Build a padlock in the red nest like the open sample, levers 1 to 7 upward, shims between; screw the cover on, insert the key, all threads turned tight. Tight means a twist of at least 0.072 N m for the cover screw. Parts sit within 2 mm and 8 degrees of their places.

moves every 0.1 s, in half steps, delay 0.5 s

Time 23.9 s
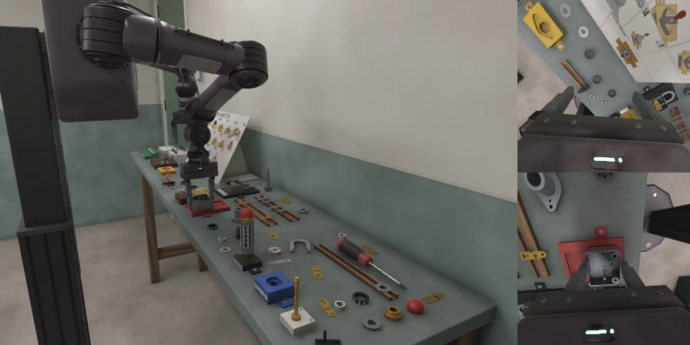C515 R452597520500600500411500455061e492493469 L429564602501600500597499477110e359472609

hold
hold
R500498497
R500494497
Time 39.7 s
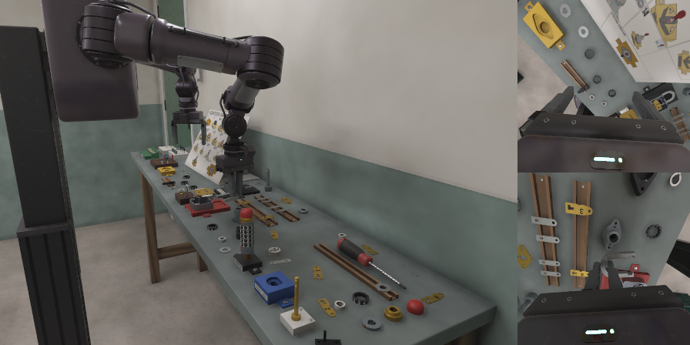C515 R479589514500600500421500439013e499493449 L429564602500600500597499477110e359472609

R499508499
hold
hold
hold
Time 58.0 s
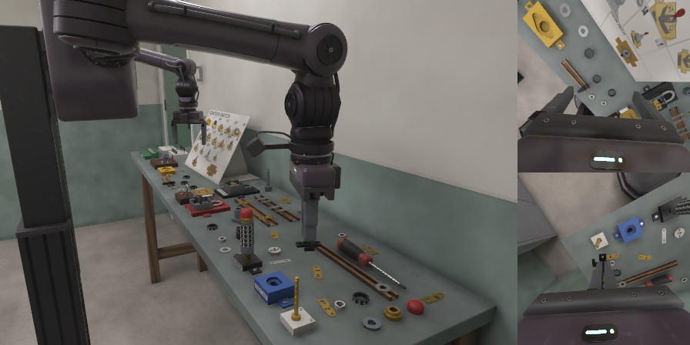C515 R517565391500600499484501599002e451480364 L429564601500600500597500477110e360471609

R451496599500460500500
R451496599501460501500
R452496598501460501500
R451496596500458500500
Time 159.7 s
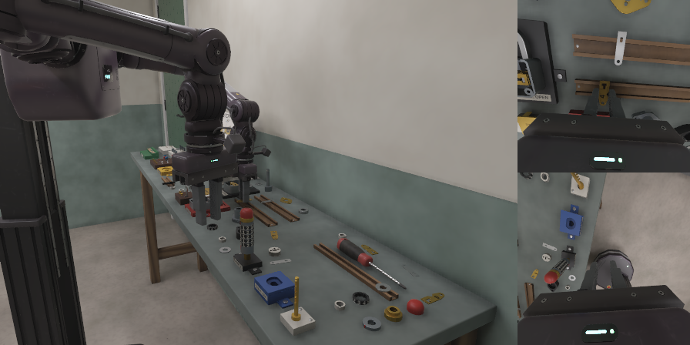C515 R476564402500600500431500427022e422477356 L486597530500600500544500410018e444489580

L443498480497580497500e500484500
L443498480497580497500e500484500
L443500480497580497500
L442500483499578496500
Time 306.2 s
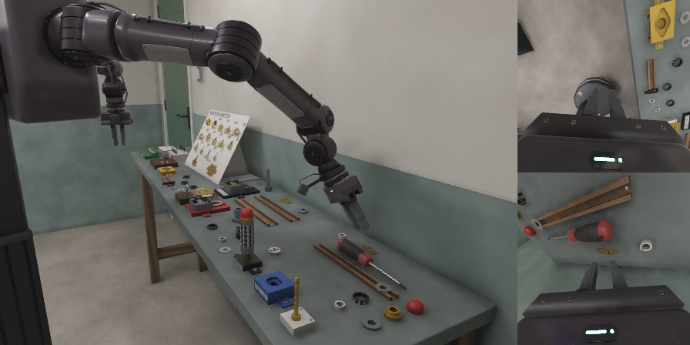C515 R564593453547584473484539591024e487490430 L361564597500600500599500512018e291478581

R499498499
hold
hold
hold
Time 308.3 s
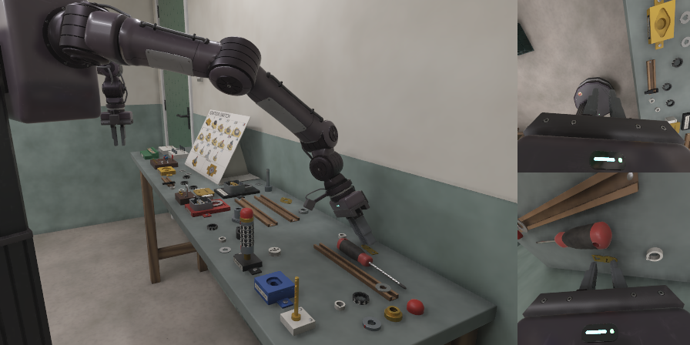C515 R567600451547584473484539591024e487495435 L361564597500600500599500512018e291478581

R496502504
R491502511501498499500e501498510
R485502514501490499500
R484502512501480501500
R484502507500468503500
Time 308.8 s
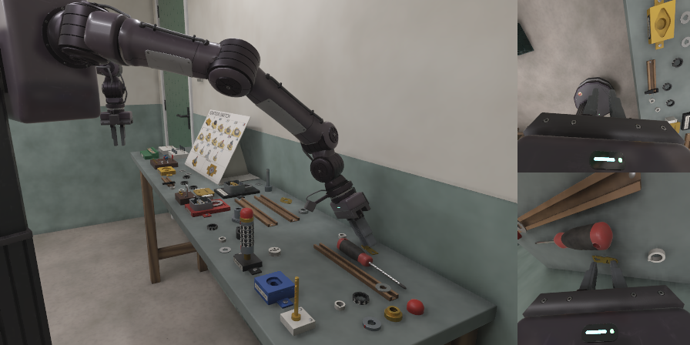C515 R568601451547584473484538591024e487496435 L360564597500600500599500512018e291478581

R483502505499458501500
R480502505500454500500
R479502504500454500500
R483502505500462500500
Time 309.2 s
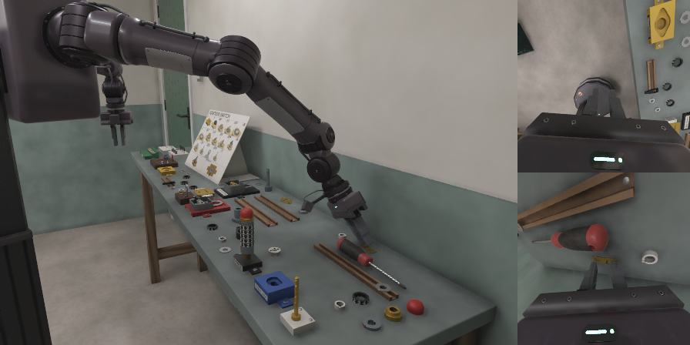C515 R566601454550584477478538590024e487493433 L360564597500600500599500512018e291478581

R486502508500474500500
R483502511499486501500
R481502512
R483502508500494500500
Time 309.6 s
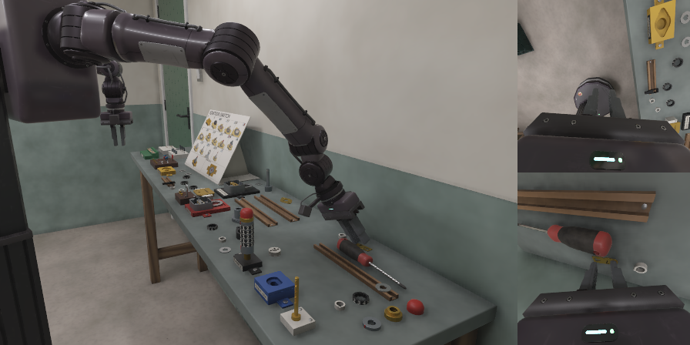C515 R563601455555584494450538578024e486489421 L360564597500600500599500512018e291478581

R481502507501488501500e495504486
R479502504500478503500e491506476
R479502501500468500500e489502471
R479502501500470500500
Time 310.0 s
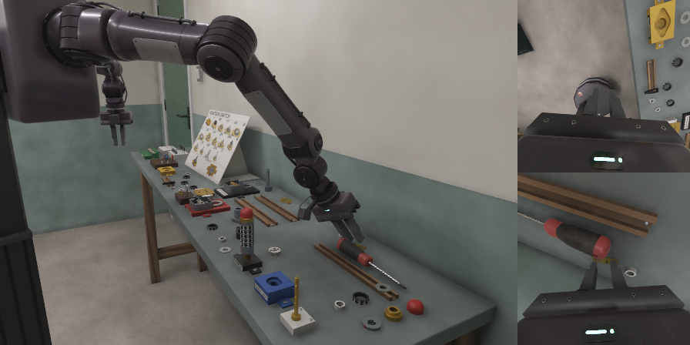C515 R560601458555584500441539571024e485488418 L360564597500600500599500512018e291478581

R480502502499478501500
R479502507499488501500
R473502512
R461502517
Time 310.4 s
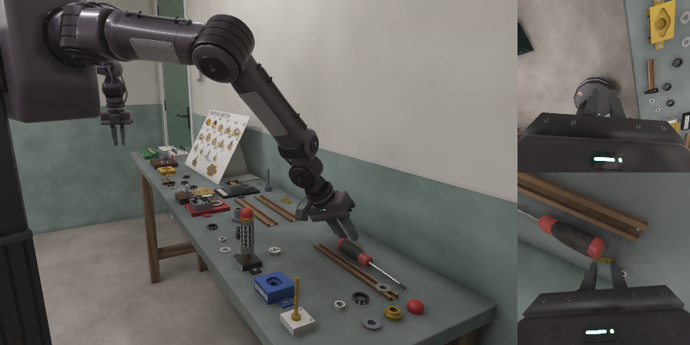C515 R556601459554584509430538561024e483488412 L360564597500600500599500512018e291478581

R454502519
R457502516
R467502512
R483502505
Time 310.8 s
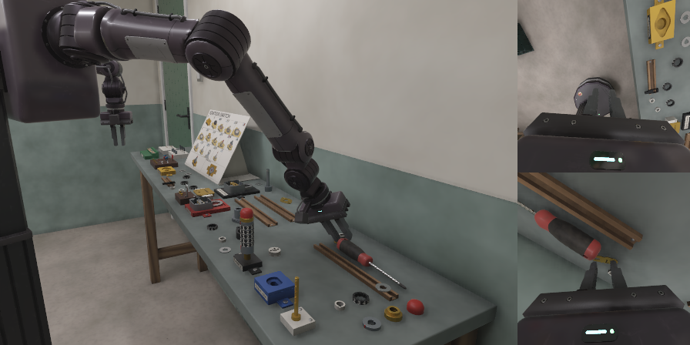C515 R552601461553584514424539553024e482487410 L360564597500600500599500512018e291478581

R493502501
hold
hold
R499488499
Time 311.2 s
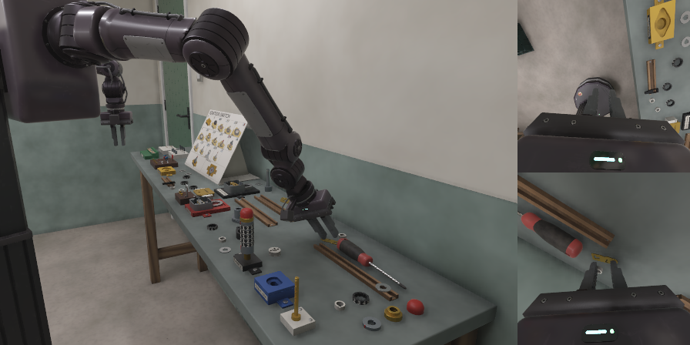C515 R544601465553584514425539553024e481487408 L360564597500600500599500512018e291478581

R501474499
R506472497497494500500
R506482497491486503500
R503490497481470507500
R499494499471454511500
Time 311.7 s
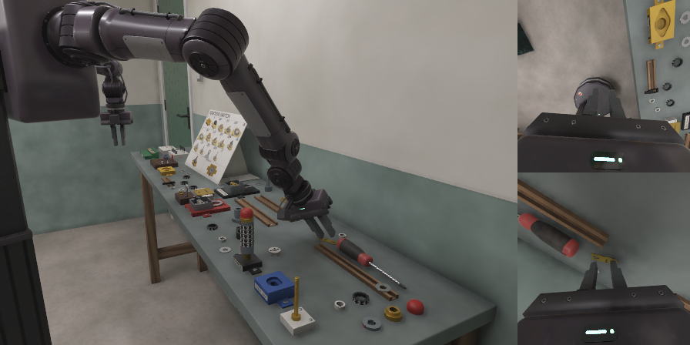C515 R544601465553584514424539553024e481487408 L360564597500600500599500512018e291478581

R499496499464440515500
R497498497463430516500
R496498498464426517500
R494496497468424519500
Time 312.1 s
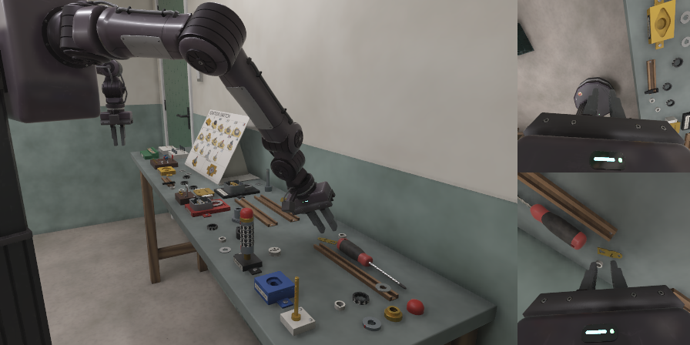C515 R545596464550585514420540544024e480485406 L360564597500600500599500512018e291478581

R496496496473424521500
R496496496475424521503
R496496498481428518500
R497496497485436517500e513510551
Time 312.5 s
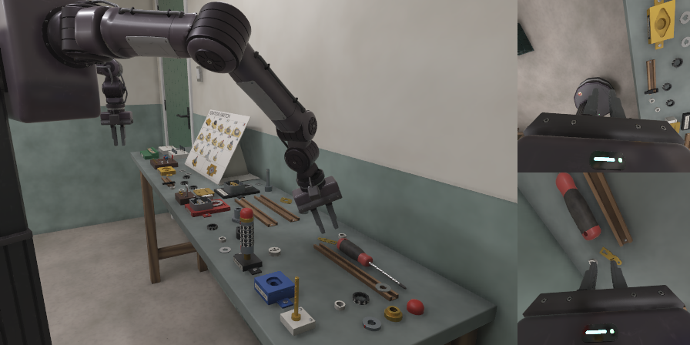C515 R545596464531595510407532483024e483484412 L361564597500600500599500512018e291478581

R496496496490446515500
R496496496493458513500
R499496499497472508500
R499498499498484504500
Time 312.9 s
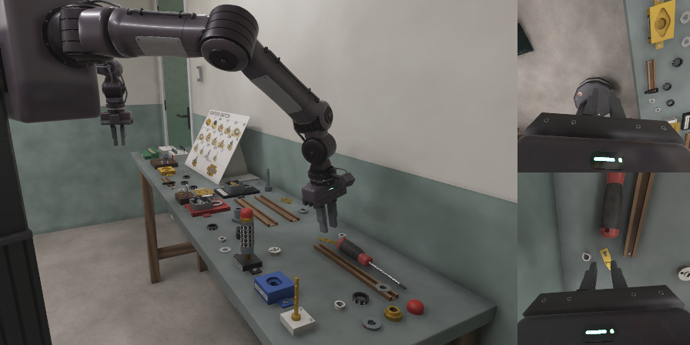C515 R544595464512599505429512430024e487483423 L361564597500600500599500512018e291478581

R497498497499494501500
hold
R499498499500500500500
hold
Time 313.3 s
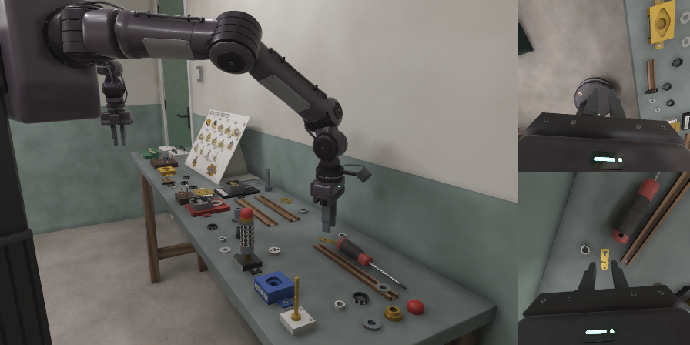C515 R544595463502600501454502411027e488484429 L361564597500600500599500512018e291478581

hold
R496508498500508500500
R494518500500518500500
R494522500500522500500
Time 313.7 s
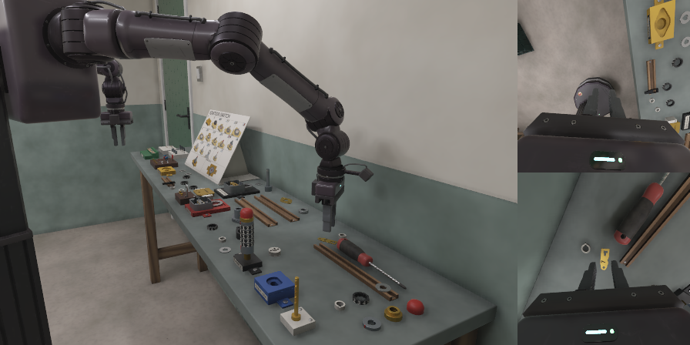C515 R544595463500600500458501409027e488484431 L360564597500600500599500512018e291478581

R496524498500520500500
R496524498500512500500
R496522498
R499514499
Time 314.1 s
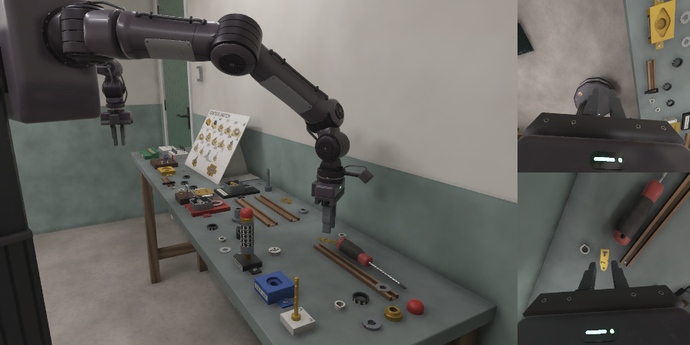C515 R544597463500600500454500411027e488485431 L360564597500600500599500512018e291478581

R497508500
hold
hold
hold
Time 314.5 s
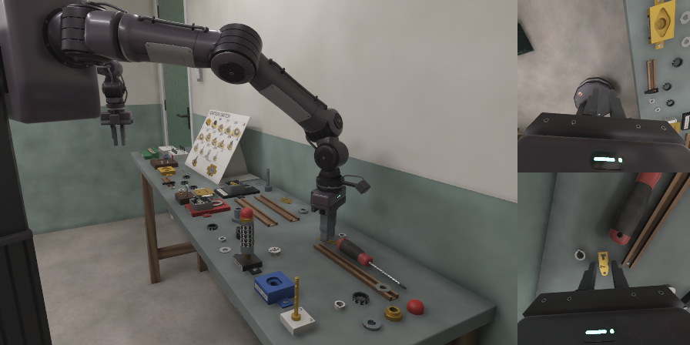C515 R543602463500600500444500417027e488489433 L361564597500600500599500512018e291478581

R497502497500500500486
hold
hold
hold
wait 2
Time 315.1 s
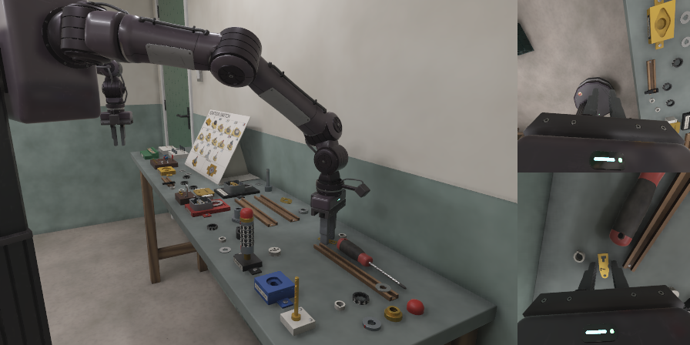C515 R543604463500600500444500417027e488491435 L360564597500600500599500512018e291478581

hold
R499500499500500500495
hold
hold
